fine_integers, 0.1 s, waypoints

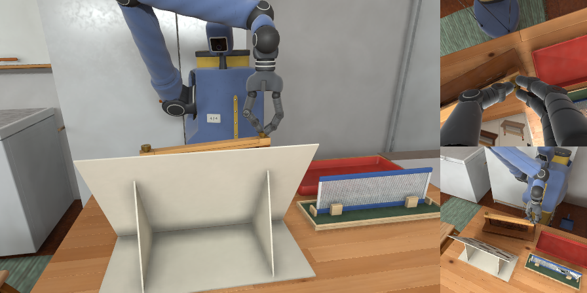R 565 121 1047, 0 -1 -100, 21 98 -1, 3, tips 0 -11 174, 15 13 177, -15 15 177. Base. Camera 1411 -5 1283, -94 -1 -33, -1 100 -2
56500,12132,104674,-3382,-31196,138,284,0,-1132,17350,1517,1298,17662,-1517,1506,17715,0,0,0

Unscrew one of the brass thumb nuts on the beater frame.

56490,12147,104249,6190,-30749,101,0,0,-1005,17357,1517,1138,17561,-1517,1210,17603,0,2,1
